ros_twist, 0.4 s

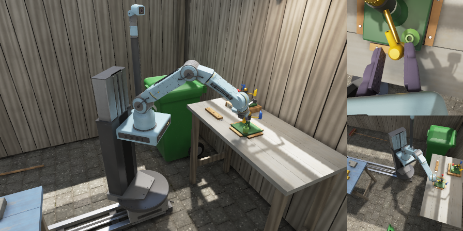R 717 90 129, 28 50 -82, 87 -49 -1, 28. Base. Camera 656 -1247 832, -26 84 -48, 96 30 0

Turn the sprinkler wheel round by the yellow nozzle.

twist: {linear: {x: -0.001, y: 0.003, z: -0.001}, angular: {x: 0.00, y: 0.00, z: 0.00}}
gripper: {position: 0.022}
cmd_vel: {linear: {x: 0.000, y: 0.000}, angular: {z: 0.000}}
